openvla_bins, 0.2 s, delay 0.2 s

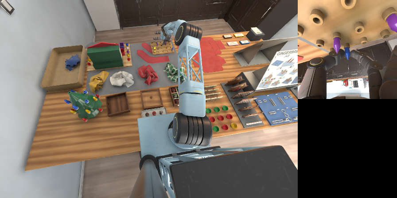R 187 -684 1243, 9 -19 98, -94 -33 2, 13, tips 0 -19 176, 30 121 160, 0 17 178, -30 125 157. Base. Camera 1655, 0 -43 -90

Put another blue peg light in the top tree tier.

128 128 128 128 128 128 0 128 133 125 128 122 133 128 119 124 128 122 133 128 128 128
